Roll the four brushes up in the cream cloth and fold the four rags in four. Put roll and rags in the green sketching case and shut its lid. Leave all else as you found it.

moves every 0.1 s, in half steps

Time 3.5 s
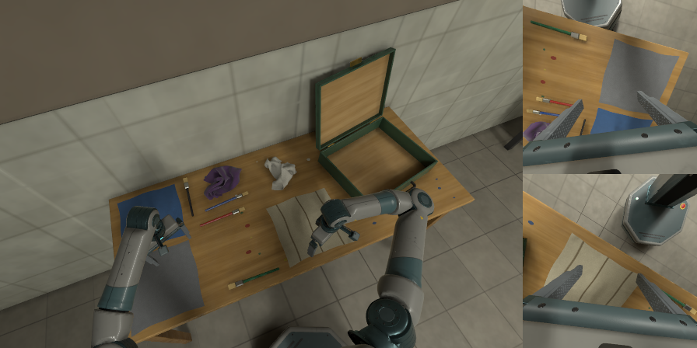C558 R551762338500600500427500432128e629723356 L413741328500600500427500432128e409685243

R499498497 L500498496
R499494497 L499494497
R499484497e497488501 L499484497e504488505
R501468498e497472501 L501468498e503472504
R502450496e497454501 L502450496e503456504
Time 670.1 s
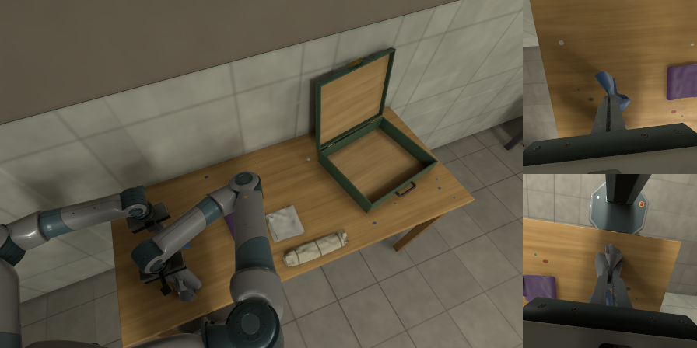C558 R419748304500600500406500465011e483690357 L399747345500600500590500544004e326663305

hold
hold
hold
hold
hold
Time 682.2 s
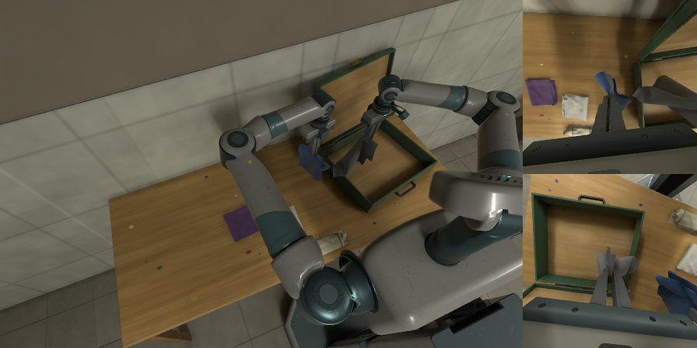C558 R606726435500600500415500448011e687666412 L547726420500600500585500552004e480651368

hold
hold
hold
hold
R495494497 L482504504
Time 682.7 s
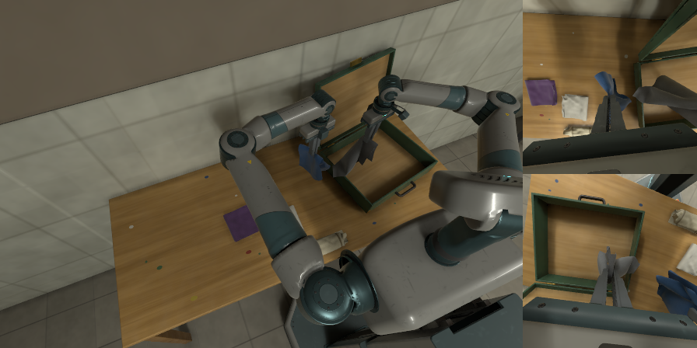C558 R606726435500600500415500448011e687666412 L547726420500600500585500552004e480651368

R489490496500502500500 L463510514
R481484494 L438518525
R474480493500504500500 L421524532
R470476493 L412526536
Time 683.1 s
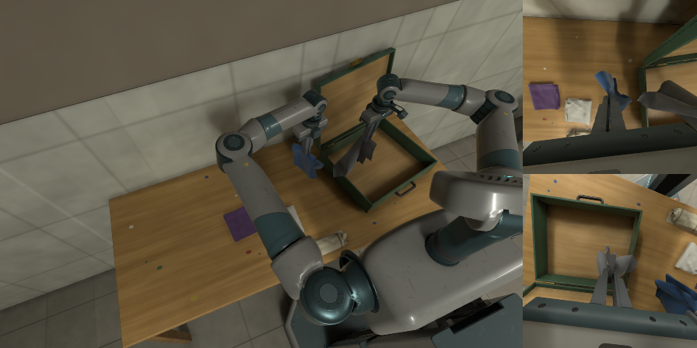C558 R604725435500600500414500449011e685665413 L539729424500600500585500552004e477654366

R470476493500504500500 L407528536
R470476493 L409526537
R472478494500504500500 L406528538e482518490
R470478493 L408528539
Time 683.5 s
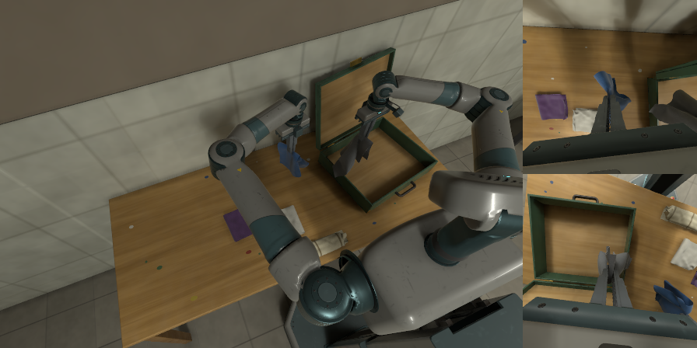C558 R599721434500600500413500450011e681664415 L524734431501600500585500552004e472657363

R470478493502504501500 L407528536
R467478493502504501500 L413530530
R464482494500504500500 L420534520503500499500
R461486497500504500500 L432542508505500496500
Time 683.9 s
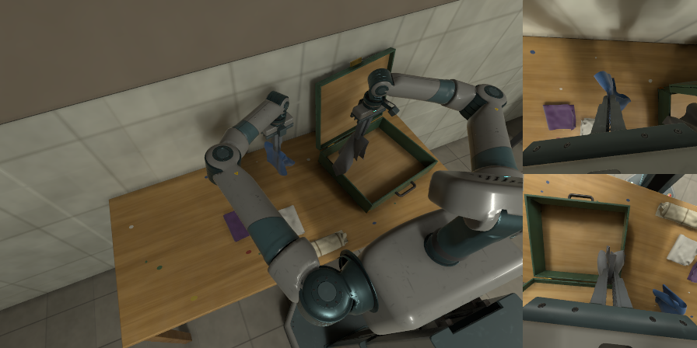C558 R594718433500600500412500452011e677662416 L510739436501600500585499552004e469661362

R456490497500506500500 L440546497506500494500
R454492497 L444548490506500494500
R454494497500506500500 L448550487506500494500
R454494497 L449548488506500494500e470530472
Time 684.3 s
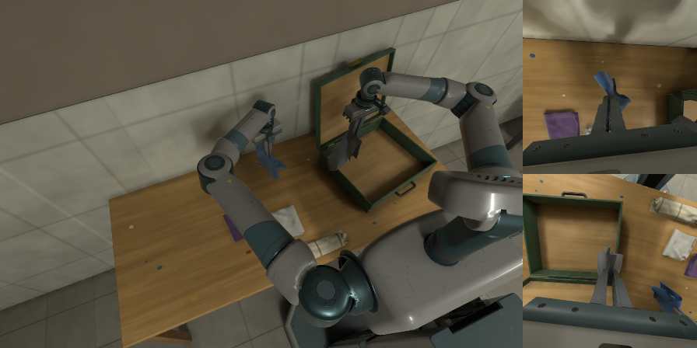C558 R587717433500600500411500455011e670662419 L500747436504600503585495552004e463666357

R455494498500504500500 L450548486505500491500
R458494498502504501500 L453546486507500492500
R461496497502504501500 L455546482505500491500
R463498496 L458544481507500492500
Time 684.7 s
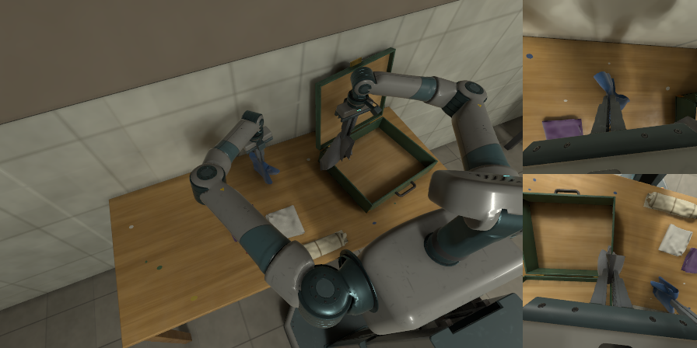C558 R579716433500600500410500457011e663661420 L492755434509599505585490552004e457671351

R466498495500504500500 L459542480505500491500
R466498495 L459542480505500491500
R466498495 L459540480505500491500
R466498495502502501500 L459542480507500492500
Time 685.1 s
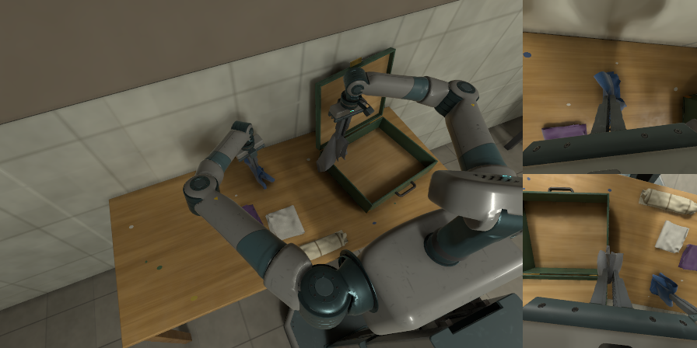C558 R574716433500600500409500459011e657661421 L485763431514599508584484551004e452676345

R468498496502504501500 L459542480507500492500
R469498494 L459542480507500492500
R469498494 L459540480506500489500e483528473
R466498495500502500500e459494505 L459542480506500489500
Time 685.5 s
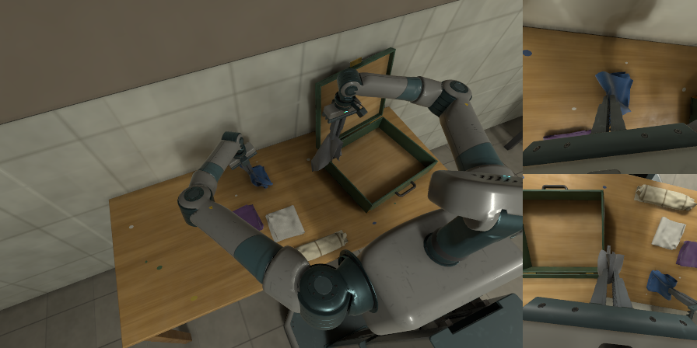C558 R568716432500600500408500460011e652661422 L478770428518598511583478551004e448681339

R468498496 L459542480505500491500
R472496496500502500500 L459540480507500492500
R480496496500502500500 L456534476507500492500
R489498496 L455530473508500490500
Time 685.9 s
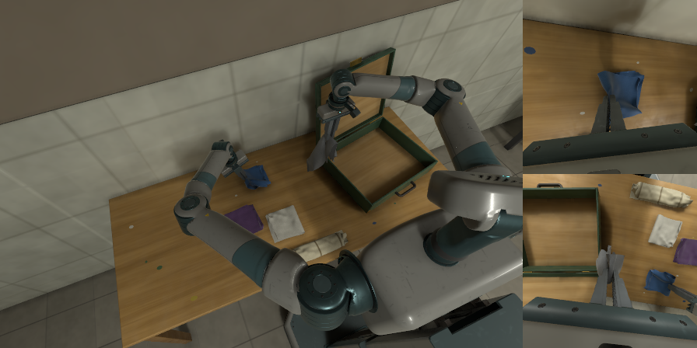C558 R563716432500600500408500461011e647660423 L471777425524596514582472550004e445686334

R495498497 L455528471508498490500
L455526471508500490500
L453524470506500489500
L453522470505500491500
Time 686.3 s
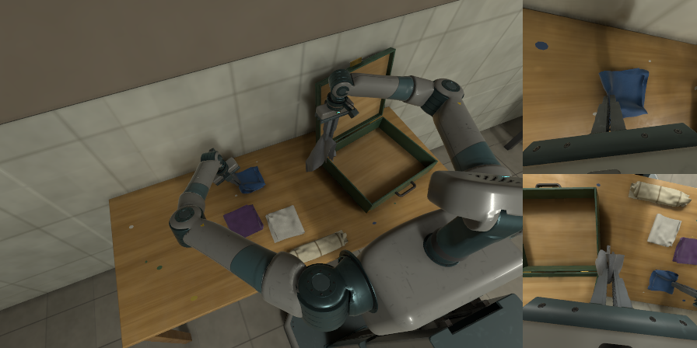C558 R562716432500600500408500462011e646660423 L463782420529594518580466549004e442690327

L453516470505500491500
L454510468
L454504468505500496500e486504479
L452502467
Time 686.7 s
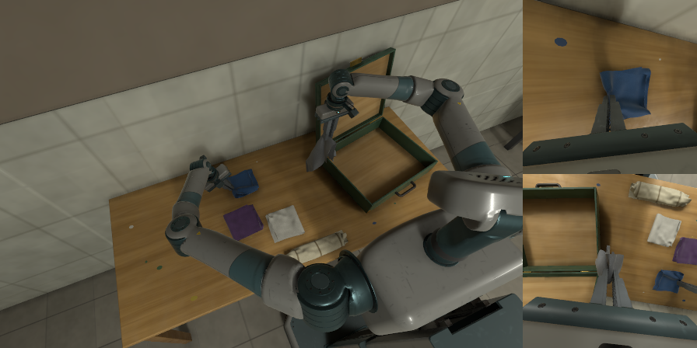C558 R562716432500600500408500462011e646660423 L455785415533592520579462548004e439692321

L453500470502500496500
L458500472
L467500477502500496500
L478498486
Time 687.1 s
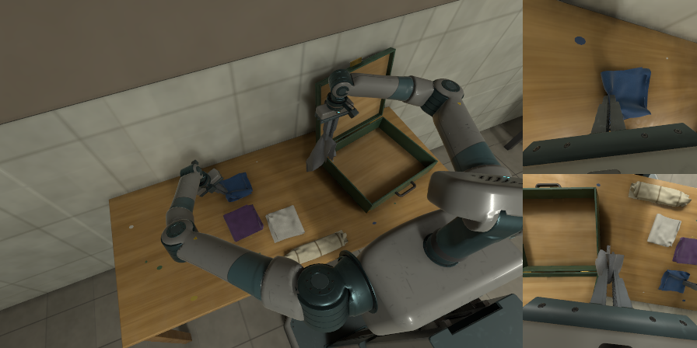C558 R562716432500600500408500462011e646660423 L448785411535591521578460547003e437692317

hold
hold
hold
hold
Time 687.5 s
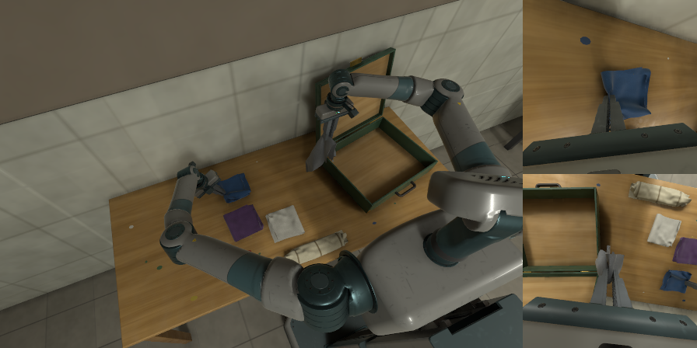C558 R562716432500600500408500462011e646660423 L446785410535591522578459547003e437692316

hold
hold
R505498498 L505496498
R507498499
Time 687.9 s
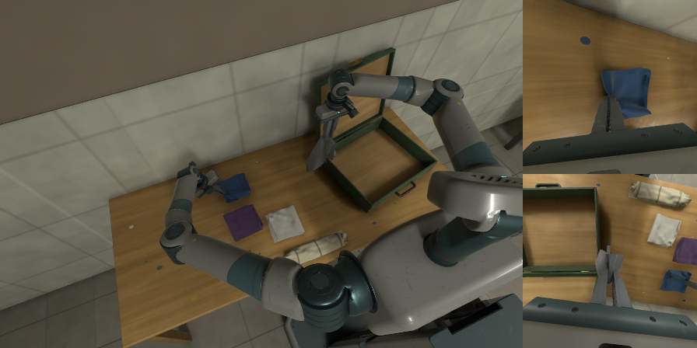C558 R562716432500600500408500462011e646660423 L446785410535591522578459547003e437692316

hold
hold
hold
hold
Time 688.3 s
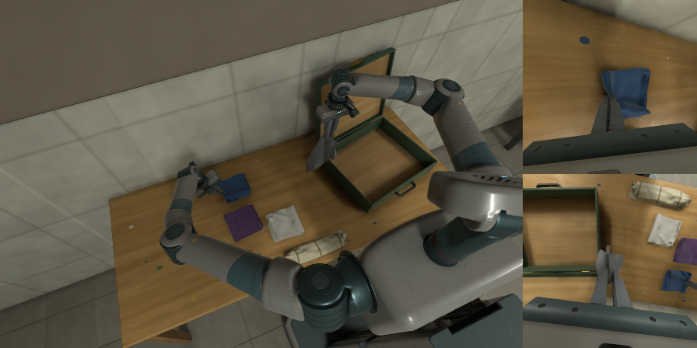C558 R563716432500600500408500462011e647661423 L447785410535591522578459547003e437692316

hold
hold
hold
L503496499500500500510
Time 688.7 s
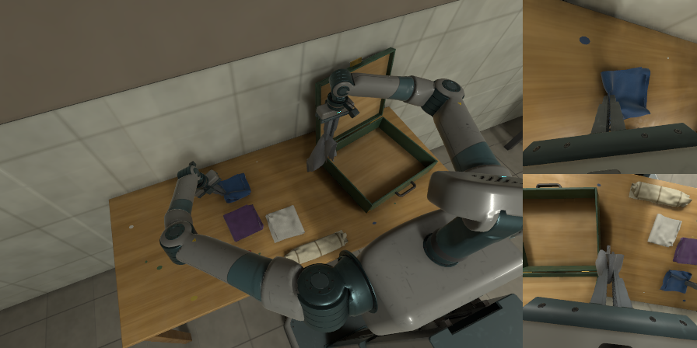C558 R563716432500600500408500462011e647661423 L447785410535591522578459547003e437692316

L503496499500500500504
hold
hold
L504496497500500500512
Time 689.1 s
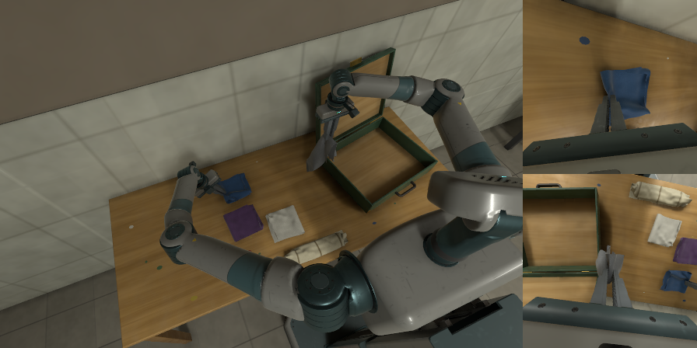C558 R563716432500600500408500462011e647661423 L447785410535591522578459547005e437692316

hold
hold
hold
L499496497498498504503
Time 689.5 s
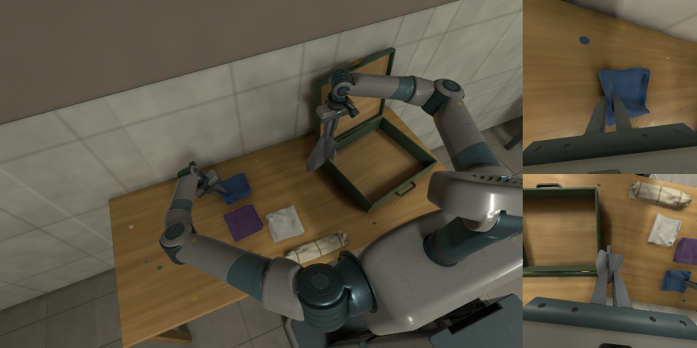C558 R563716432500600500408500462011e647660423 L447785410535591521578459547020e436692316

L494496494496498507500
L487496491492496511500
L479498484487492516500
L473496483485490519500
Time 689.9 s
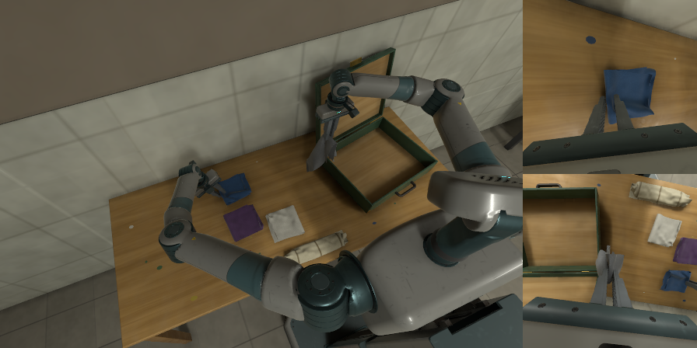C558 R563716432500600500408500462011e647660423 L444785408529594518579466552020e436691317

L470496479485488519500
L470492479486488517500
L474484481488486514500
L479470484488484514504
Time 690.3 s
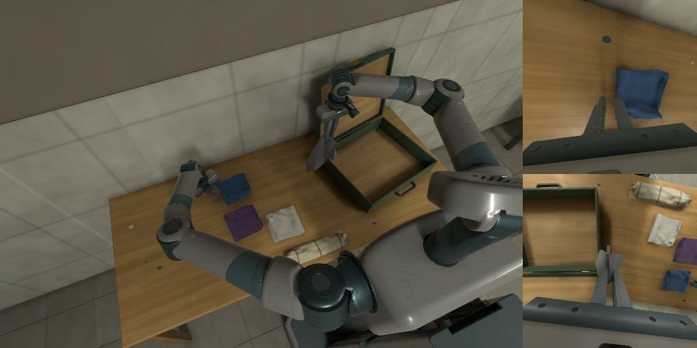C558 R563716432500600500408500462011e647660423 L439784405519598512577478560020e435687318

L490450490488482514500e496460516
L503434490488478514508
L517424486488470514500
L528418481488464514503
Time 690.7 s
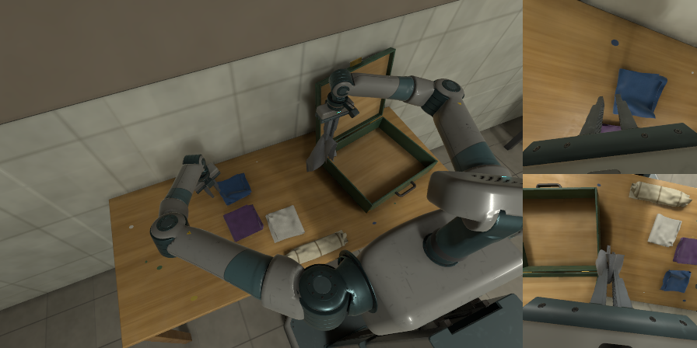C558 R563716432500600500408500462011e647661423 L440773404510599507569488571031e433680318

L538416477488460514500
L539420478488462514500
L535430478489466512500
L527448483491474509500
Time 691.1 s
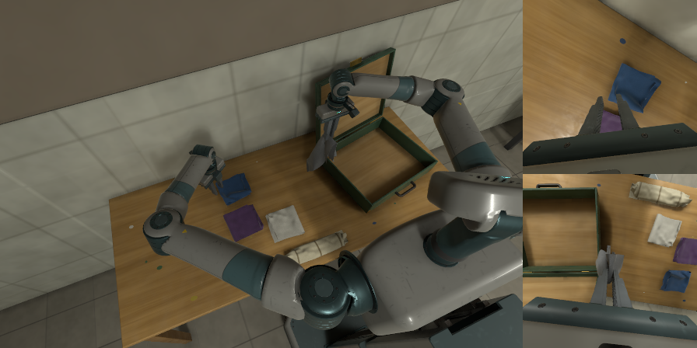C558 R563716432500600500408500462011e647661423 L445761400501600502553498585031e432672317

L517468489
L508486493497494501503
hold
hold
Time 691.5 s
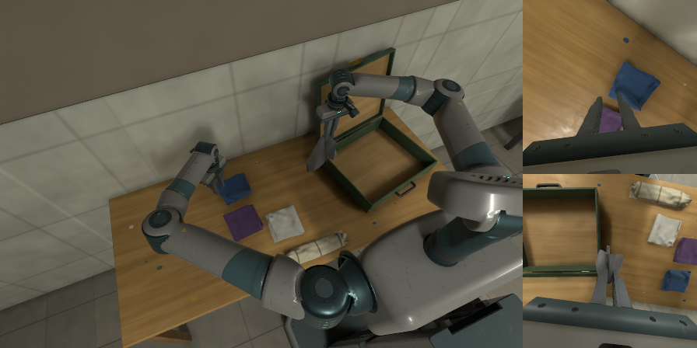C558 R563716432500600500408500462011e647661423 L447759400500600501549499587034e432670317

hold
hold
hold
R497510496 L501496498500502500500
R494524494500502500500 L498496499500504500500
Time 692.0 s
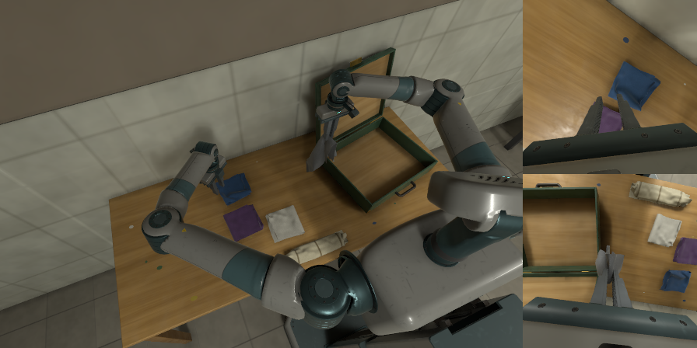C558 R562717432500600500408500462011e647661423 L446759399500600500550499587034e432670317

R486540492 L495494497500506500500
R482548490500504500500 L493492496500508500500
R481554489502504501500 L493492496500510500500e502492505
R481558489502504501500 L494492494500510500500
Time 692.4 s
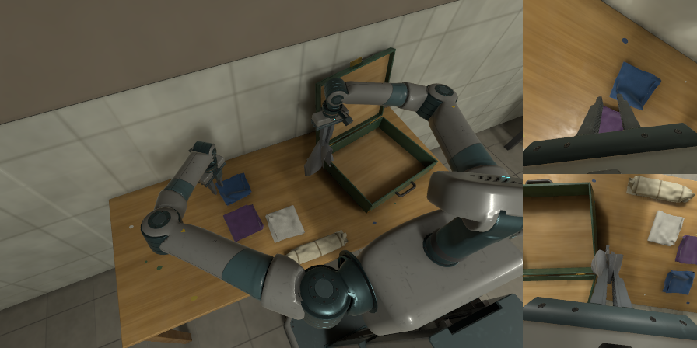C558 R559725431500600500407501464011e644665423 L445758399500600500554499584034e431670317

R478554490 L494494494499510502500
R476552489500502500500 L494494494500510500500
R474546488501502498500 L491496495500512500500
R474544488502502496500 L489496494500512500500
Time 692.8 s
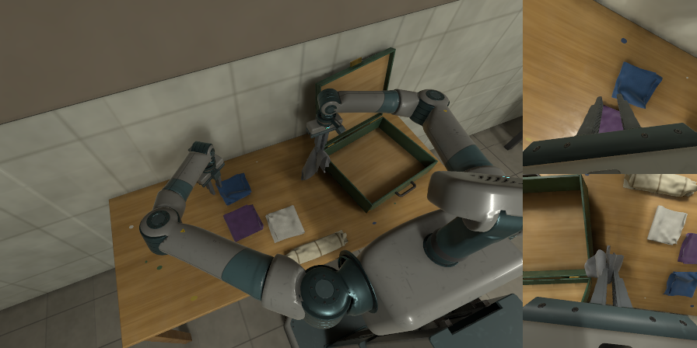C558 R555734429501600500406501465011e640670422 L443757398500600500559500581034e431669316

R473542487 L491498495500512500500
R473542487502500496500e456516497 L494498494500510500500
R468542487502500496500
R465542485503500495500 L499496497
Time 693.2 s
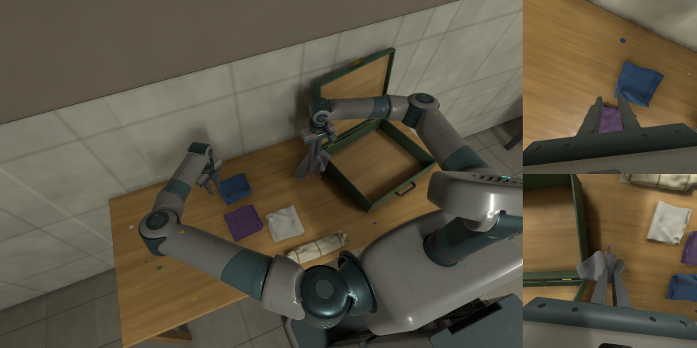C558 R550741427504600501406504465011e634673422 L442757398501600500563500578034e431669316

R463544484
R461544483503500495500
R461544483
R461544483502500496500
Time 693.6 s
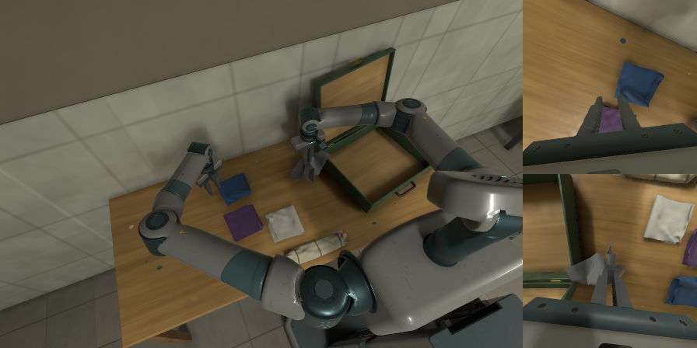C558 R543749425507600502407507465011e625677420 L442757398501600500563500577034e431669315

R461544483502500496500
R461544483502500496500
R461544483504500497500
R461544483504500497500
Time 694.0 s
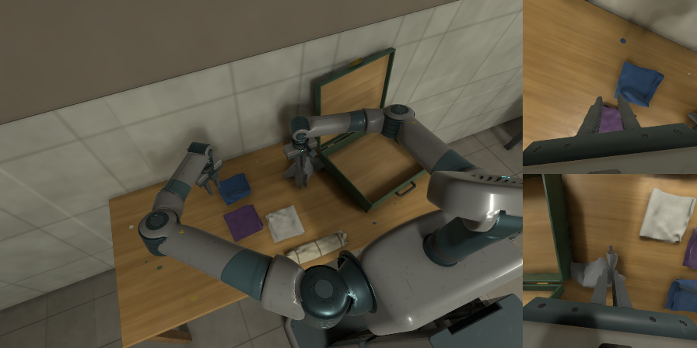C558 R536757422509600503407510465011e616681418 L442757398501600500563500577034e431669315

R459544482502500496500
R461544483503500495500
R461544483
R461544483503500495500
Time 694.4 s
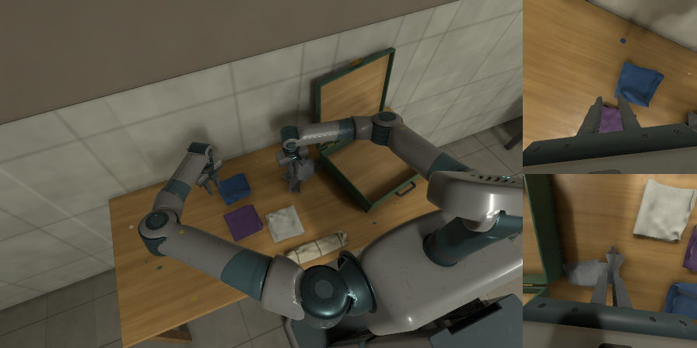C558 R529764420512599504407513466011e607686414 L442757398501600500563500577034e431669315

R461544483
R461542483502500496500e438518471
R461544483504500497500
R459544482504498497500
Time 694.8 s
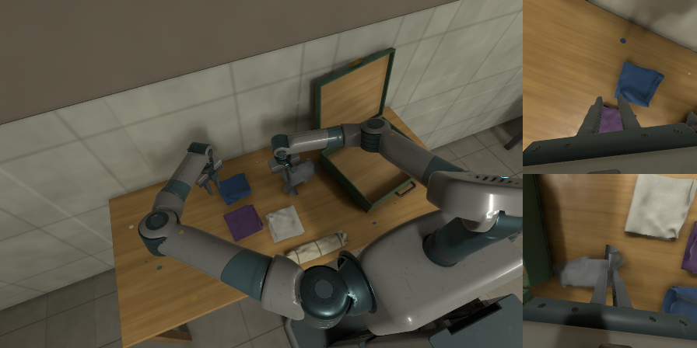C558 R522772417515599505407515466011e598689409 L442757398500600500563500577034e431669316

R459542482502498496500
R459540482502500496500
R459536484
R458534481
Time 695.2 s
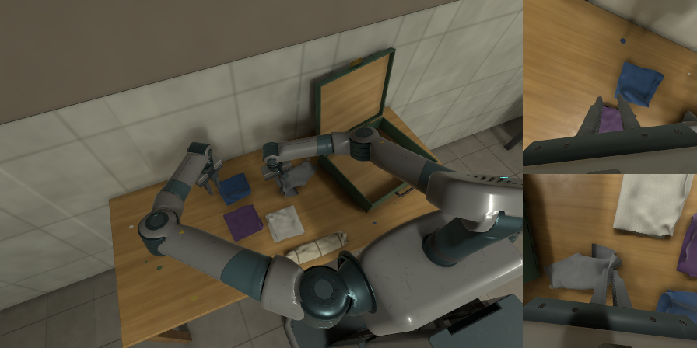C558 R515779414517598506408518466011e588693403 L442757398501600500563500577034e431669316

R457532483
R457528483
R455522482
R456514480
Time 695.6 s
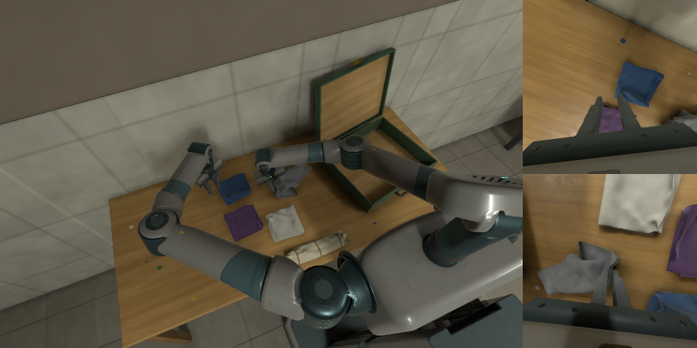C558 R508784412517598506408518466011e579696396 L442757398500600500563500577034e431669316

R459506482
R469502485
R481500489
hold
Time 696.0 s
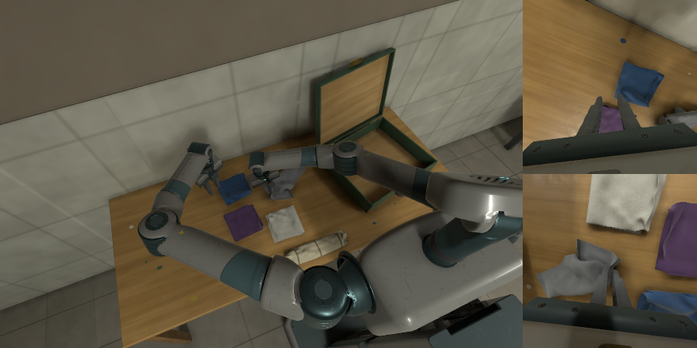C558 R502785409517598506408518466011e573696390 L442757398501600500563500577034e431669316

hold
hold
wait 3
R503498499500500500510
R503498499500500500504
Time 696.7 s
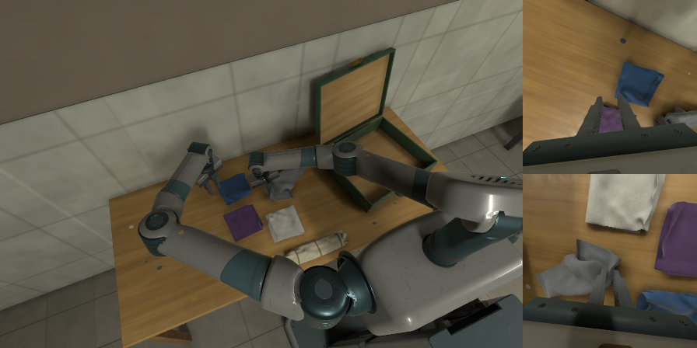C558 R502785409517598506408518466021e572696390 L442757398501600500563500577034e431669316

R504496497500500500503
R504496497
hold
hold
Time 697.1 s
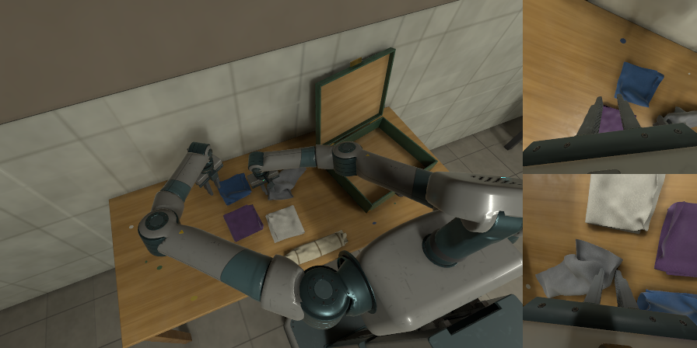C558 R502785409517598506408518466024e572696390 L442757398501600500563500577034e431669316

R503494499499500502506
R504486497
R505476498499500506500
R506462497498500508500e525478530
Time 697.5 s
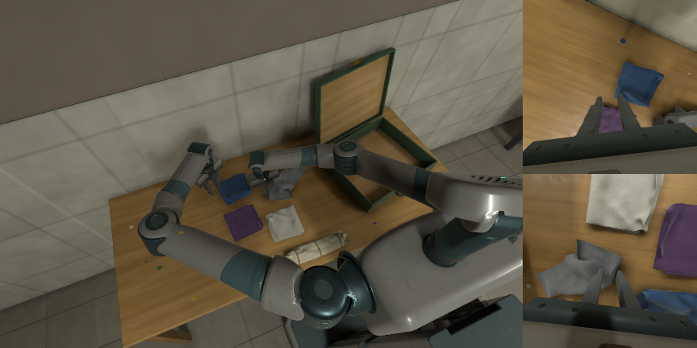C558 R502783409516599506408517466030e573695391 L442757398501600500563500577034e431669316

R515452497496500511503e541474545
R529446493496500511500e558478552
R548448488496500511500
R566448484496500511500
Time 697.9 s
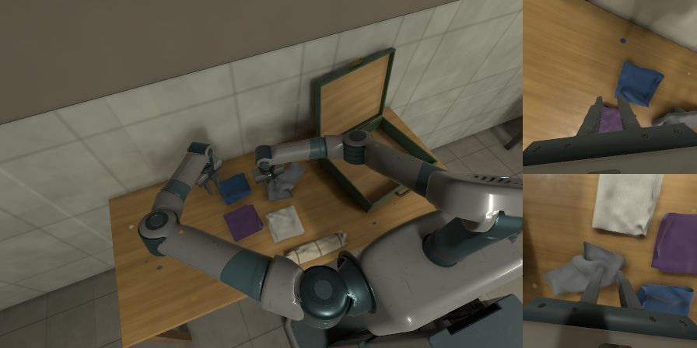C558 R505776409509599504407510465033e583692400 L442757398501600500563500577034e431669316

R579450482494500511500
R586450481494500511500
R583454482495500509503
R573460483495500509500
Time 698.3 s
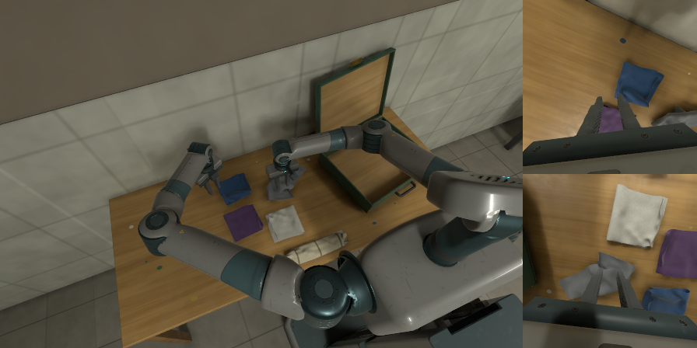C558 R518768406503600502406503465036e601691410 L442757398501600500563500577034e431669316

R555468487
R534480491496500503500
hold
hold
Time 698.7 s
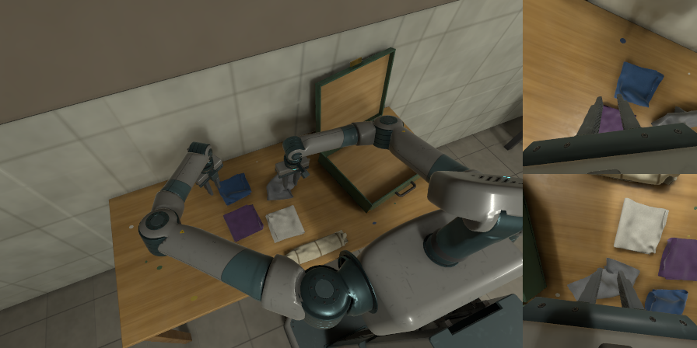C558 R525764405500600501406500465036e609690413 L442757398501600500563500577034e431669316

hold
hold
hold
hold
R507498504500492500500 L510498499500496500500
